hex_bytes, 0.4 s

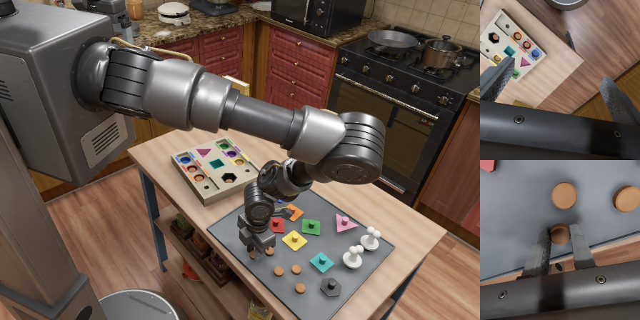R 60 804 569, 0 100 0, 55 0 -83, 26. L -326 341 858, 0 100 0, -92 0 38, 110. Base. Camera 832, 2 64 77, 100 -2 0

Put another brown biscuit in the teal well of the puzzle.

83673A6C1800800800C8B800800800800800800000800800800
